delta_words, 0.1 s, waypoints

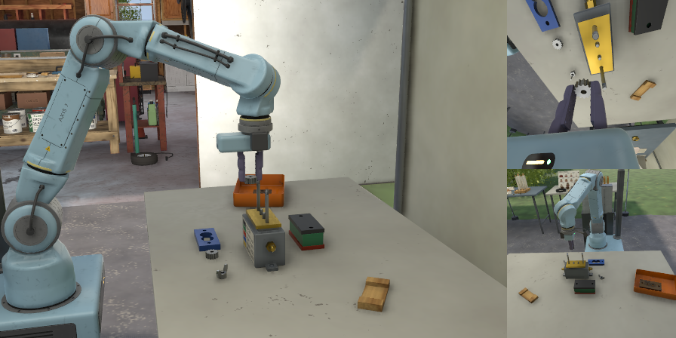R 0 305 1128, -1 100 1, 98 0 21, 23. Camera 1292, 0 25 97, 100 2 0

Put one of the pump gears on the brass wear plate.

R right 25 down 25 away 11 tipaway 0 close 9
